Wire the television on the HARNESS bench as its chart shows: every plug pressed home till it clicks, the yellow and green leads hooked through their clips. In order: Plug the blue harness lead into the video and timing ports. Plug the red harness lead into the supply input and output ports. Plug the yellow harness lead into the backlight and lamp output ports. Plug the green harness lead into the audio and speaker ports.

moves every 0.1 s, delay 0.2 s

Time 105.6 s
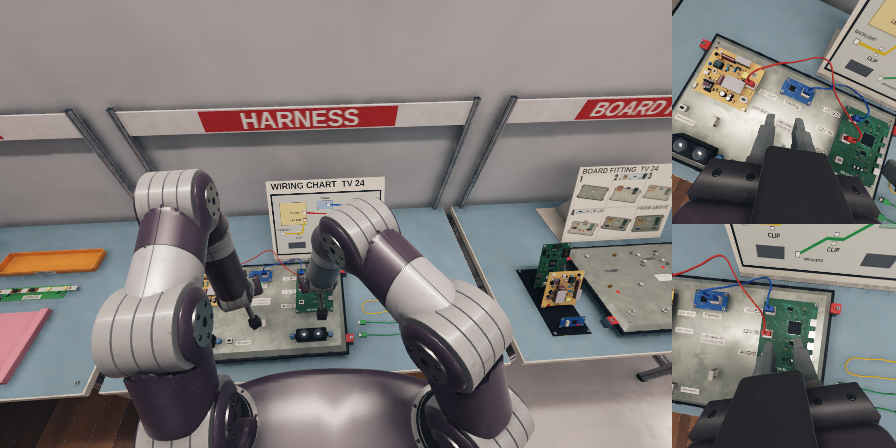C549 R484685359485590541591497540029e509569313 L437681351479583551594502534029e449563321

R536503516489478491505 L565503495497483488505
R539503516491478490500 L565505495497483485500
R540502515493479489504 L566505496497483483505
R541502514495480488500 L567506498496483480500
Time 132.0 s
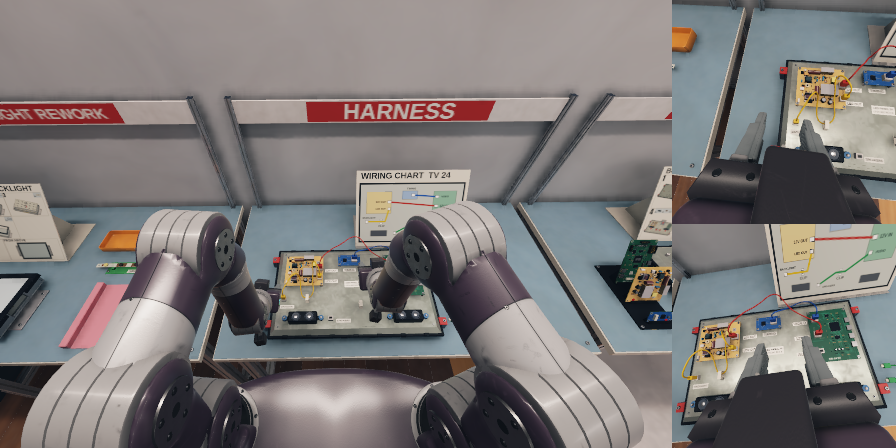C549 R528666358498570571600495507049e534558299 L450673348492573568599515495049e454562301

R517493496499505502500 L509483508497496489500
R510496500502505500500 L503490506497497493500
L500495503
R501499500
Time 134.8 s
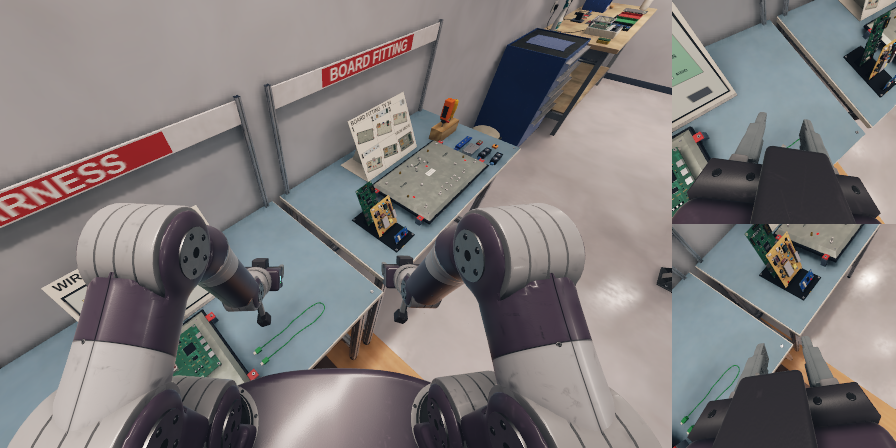C549 R539661354499574567600500501049e540552292 L454660353500574567600500500049e451552291

hold
R492502496498501501500e497500504 L496502498498502501500 B500500500
R488506493495503502500 L496506498494504502500
R477511489490505504500e493499501 L491511497489507504500e492498513
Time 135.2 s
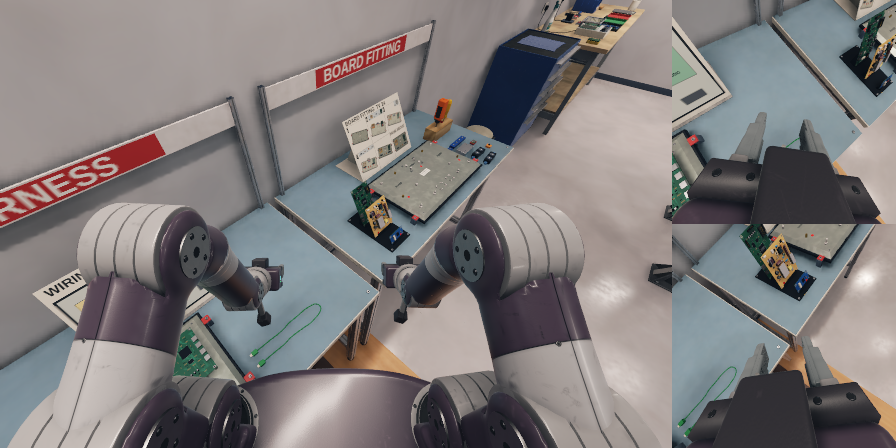C549 R540660354499574567600500501049e543552293 L455661353500574567600500500049e454552293

R465517483485507506500e491501497 L484516495485510506500e488499517
R453521475481509508500 L475520494480513508500
R445523470478511510500 L470524493477515510500
R441524469476512511500 L467524494476515512500
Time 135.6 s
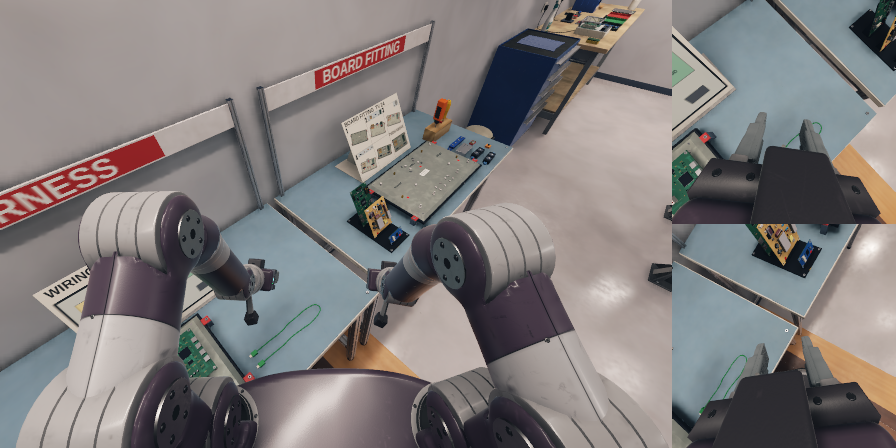C549 R528667349499584554599506491049e536553293 L449667352502585553599506487049e449552298

R441524469475512513500 L468524494475515513500
R442523470475511514500e483505511 L472522492476514513500e492515531
R441522470475511515500e480523508 L475519488476513513500e496519527
R440523466471513514500 L478516485477512513500e500522524
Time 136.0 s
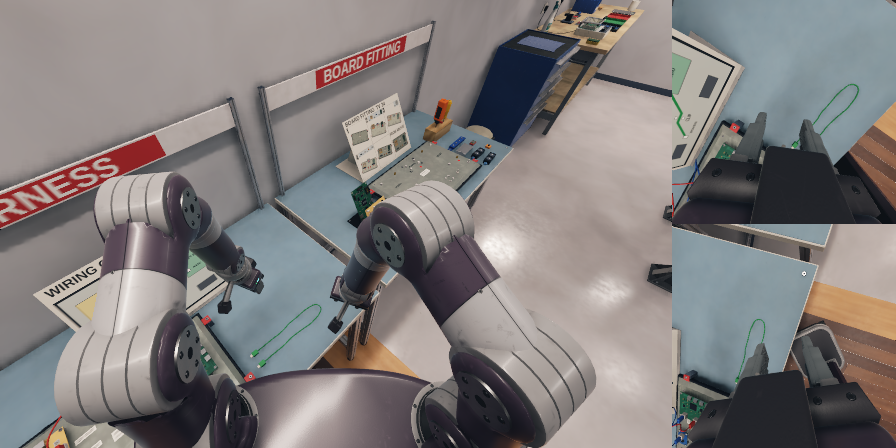C549 R505677336492597524594515470049e523555302 L437678349495598520592513462049e445556309

R437520468471512515500e473529521 L481516483477511513500e502513512
R439518472472511515500 L484516482477510513500e507529522
R438520474471512515500 L487517482476510513500e509531527
R440521475470512515500 L490519482477509512500
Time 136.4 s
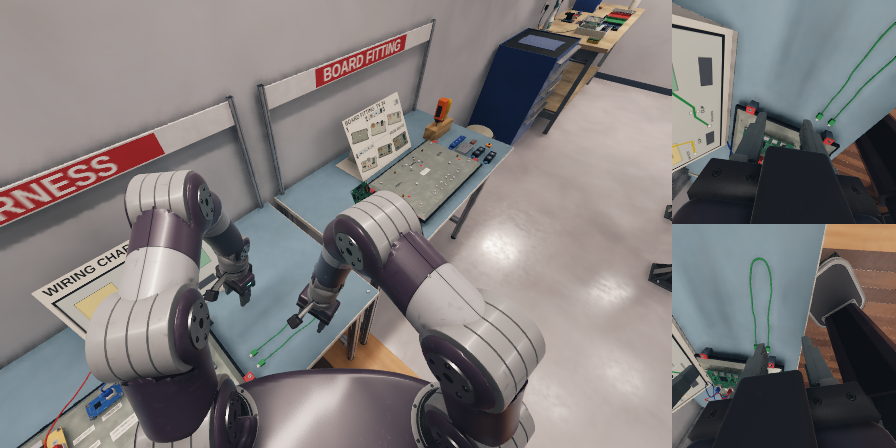C549 R480685324475596489584516448049e512564308 L427684343478597490581512442049e443564320

R443520476470511514500 L493518484478508511500
R452521478475509512500 L497517487482506509500
R464522483483507509500 L500516491487505506500
R479521489491504505500 L501513495494503503500
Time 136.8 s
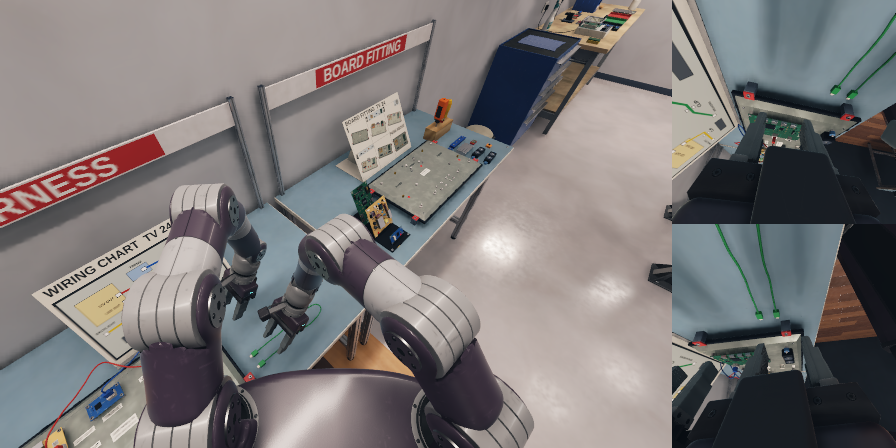C549 R455695314456579458572504431049e501583315 L422693336461584463571503430049e447578330

R491519495 L502508497
R499514498 L502503499
R501509499
R501506500
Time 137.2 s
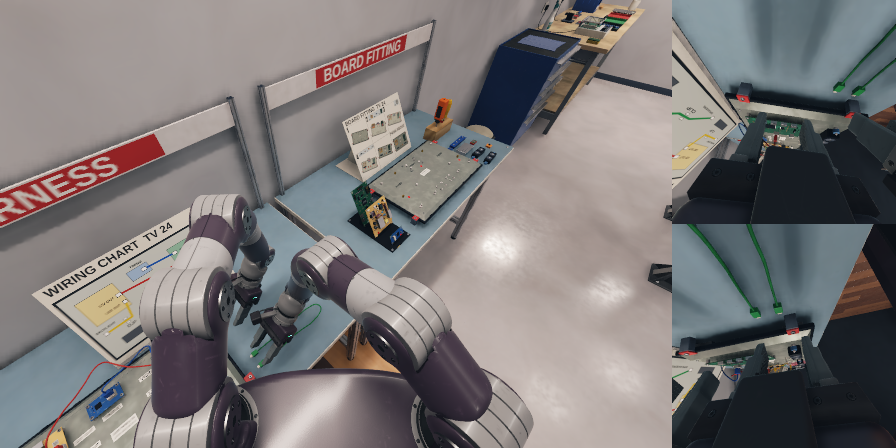C549 R447704310450571451569499428049e496599317 L422698335456579458569499427049e449587334

R501504500
R501503500
hold
R501500499
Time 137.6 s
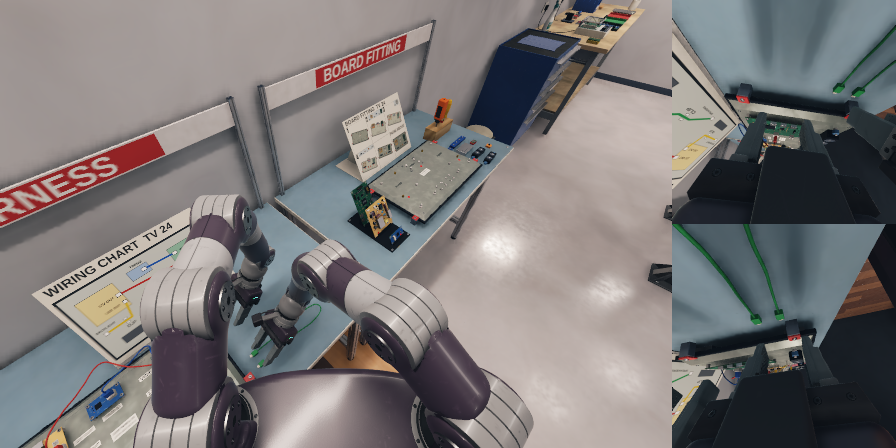C549 R447706310449571451569499427049e496602317 L422698335456579458569500427049e449587334

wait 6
R502499499
hold
hold
hold
R500502499500500501494
R499507498500500501478
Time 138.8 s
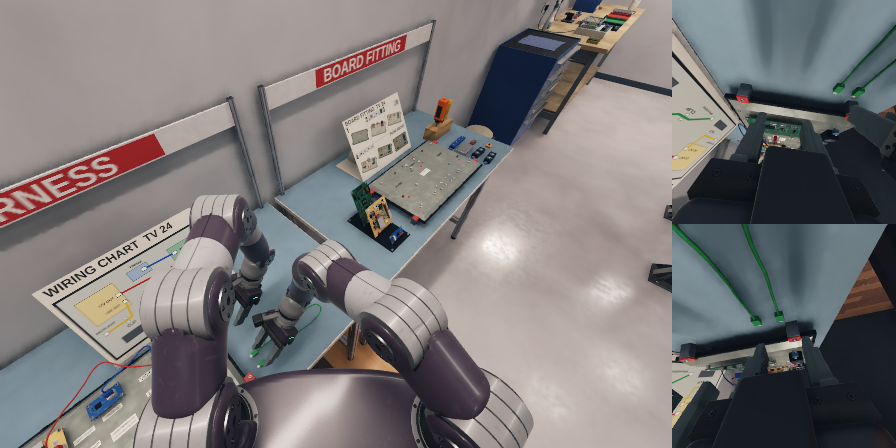C549 R447707310449571451569499427049e496603317 L422698335456579458569500427049e449587334

R498514496
R497519495501499500500
R497519495
R497516496
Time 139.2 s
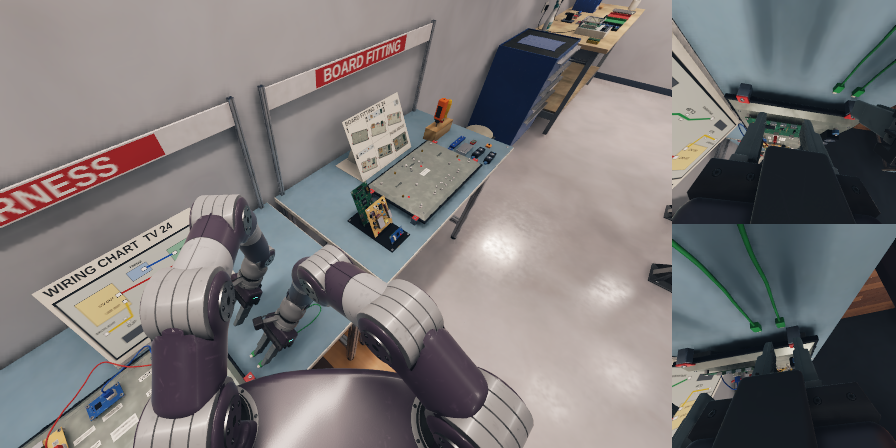C549 R446711309449571451569500427027e495606317 L422698335456579458569500427049e449587334

R498512497
R499509497
R500506498
R501503499
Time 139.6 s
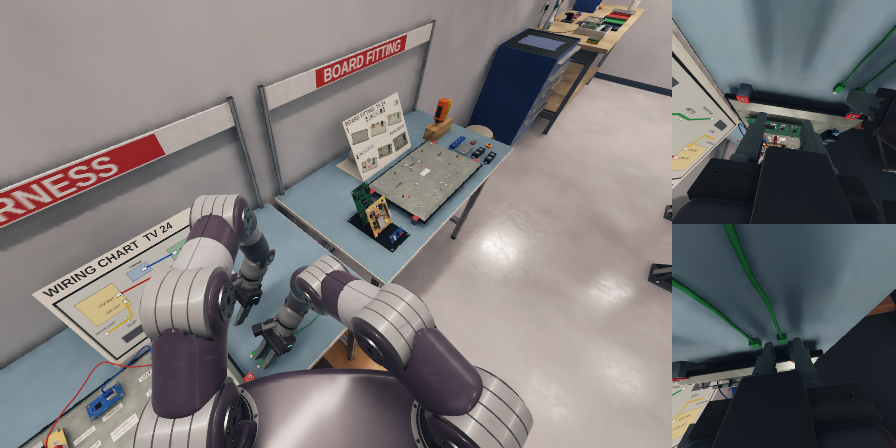C549 R445718308449571451569500428027e494613316 L422698335456579458569500427049e449587334

R501501499
hold
hold
R501499499500500500473
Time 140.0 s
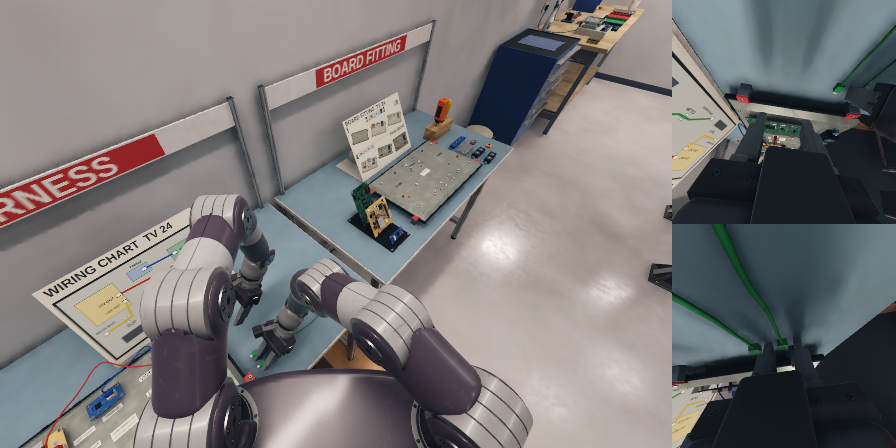C549 R444720308449571451569500428027e494615316 L422698335456579458569500427049e449587334

hold
hold
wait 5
R503494498
R508490496 L502499498500500501500
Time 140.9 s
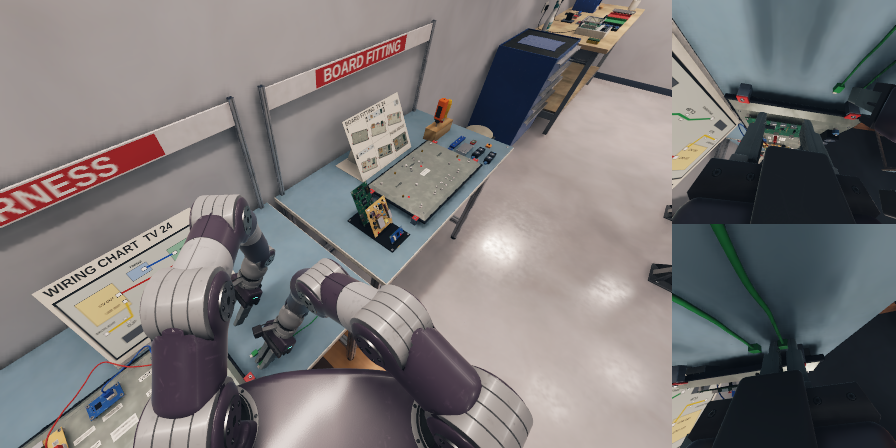C549 R444720308449571451569500428012e494615316 L422698335456579458569500427049e449587334

R516485492 L506501494499501501500
R524483488501500499500 L511504489499501502500
R533487484501500498500 L521509482498502503500
R539494481501500497500 L528512475496504504500
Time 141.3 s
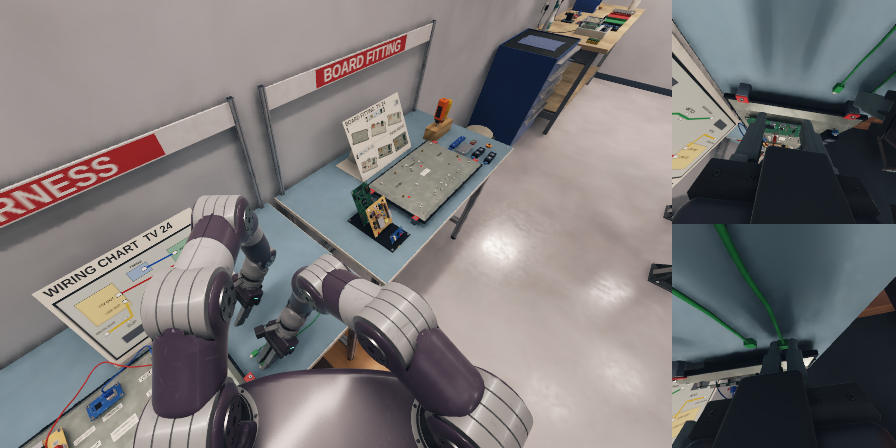C549 R448716307449571452569501428012e495610316 L423698334455579458569500427049e450588334

R539498480502500497500 L532514472496505505500
R535499483 L531514472496504505500
R526499486501500498500 L524511478497503503500
R516499491 L515507486498502502500
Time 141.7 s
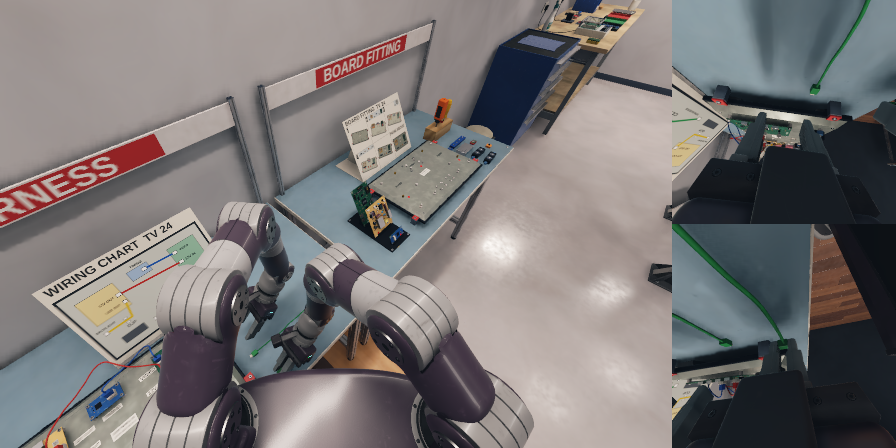C549 R461712300450574454568501427012e500602315 L433703325448574456565500424049e461593334

R507499495 L508503493
hold
hold
hold
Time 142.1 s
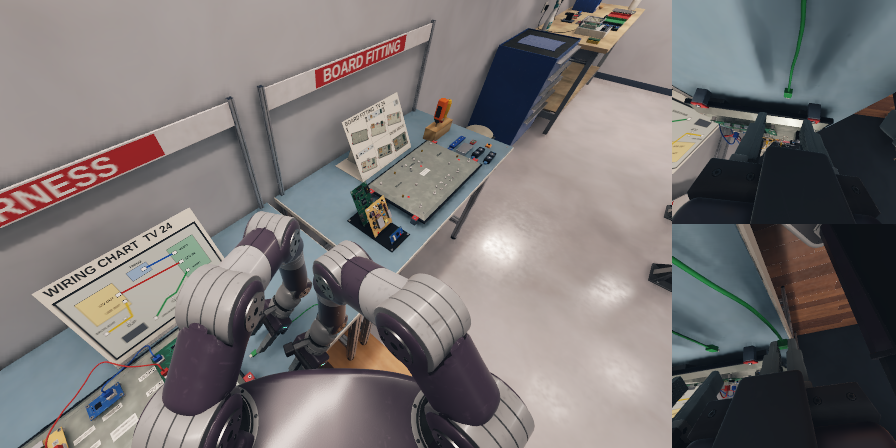C549 R469712296451575455568500427012e502600315 L440706319444570456562501422049e470598332

R501499499
hold
hold
hold
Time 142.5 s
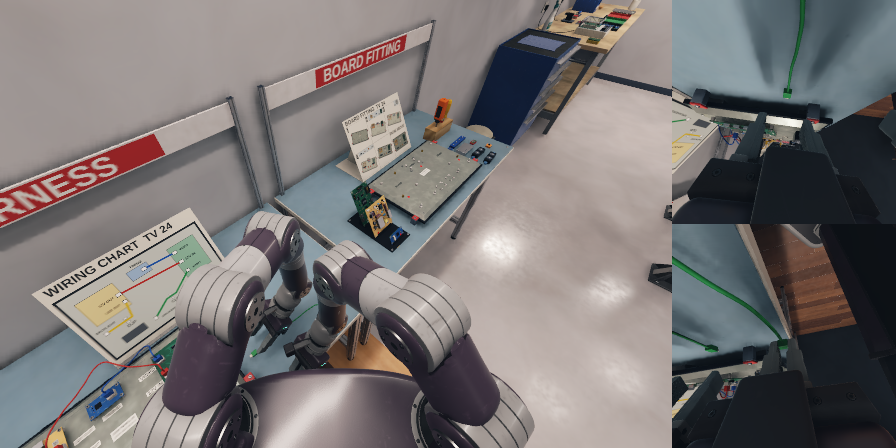C549 R469712296452575455568500427012e503600315 L440706319444570456562500422049e470598332

hold
hold
R500500500
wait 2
R500499499
hold
L500500499500500500494
L499503498500499500500
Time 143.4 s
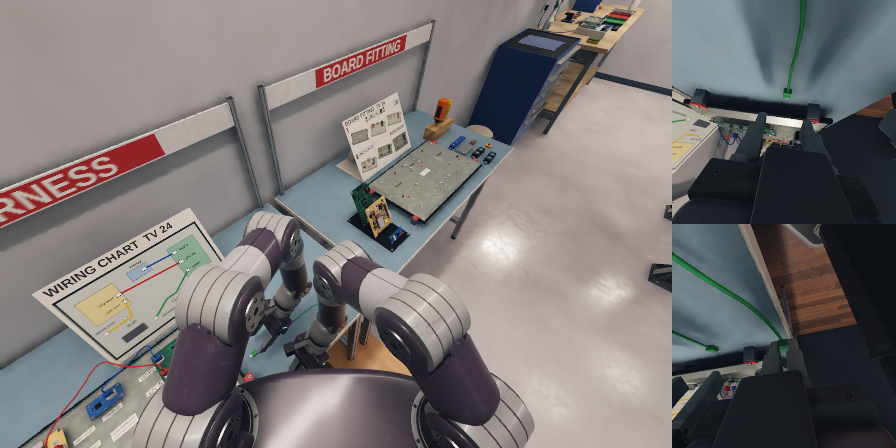C549 R469712296452575455568500427012e503600315 L440706319444570456562500422049e470598332

L498507497500498500484
L495513494501497499500
L493518493501496499500
L493520493501496499500
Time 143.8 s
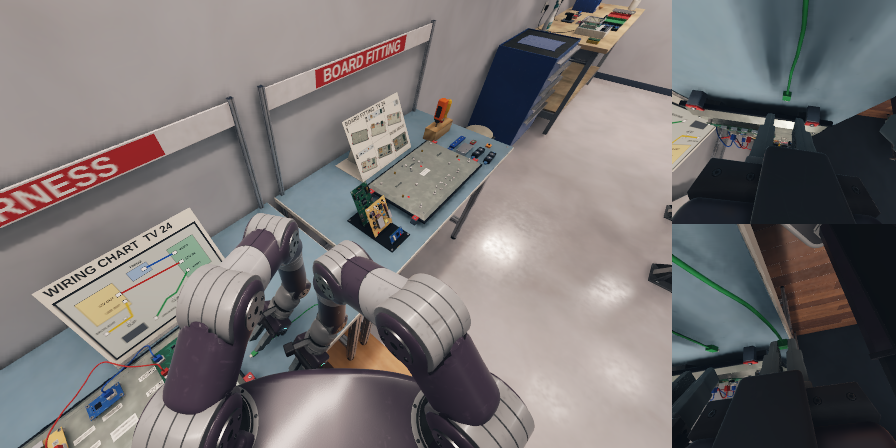C549 R469712296452575455568500427012e503600315 L439709318445570455564500423027e469599333

L495518494500496499500
L497514496
L498510497
L499506498
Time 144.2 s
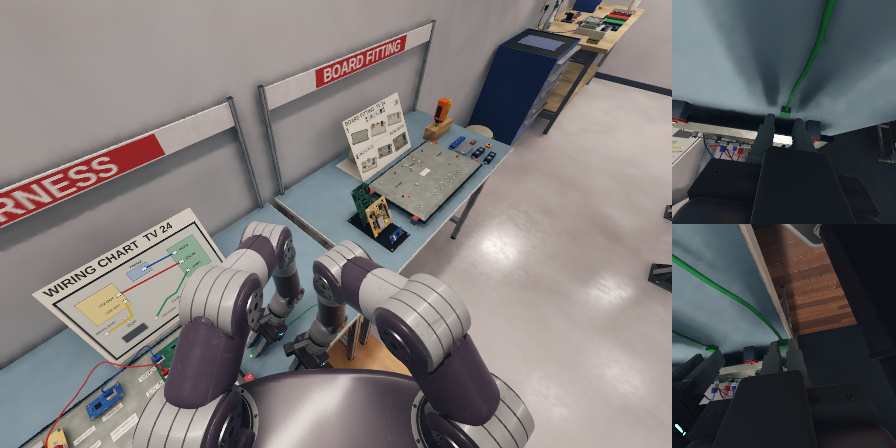C549 R469712296452575455568500427012e503600315 L437717315449571451568499427027e465607334

L500503499
hold
hold
L501499499501500500473
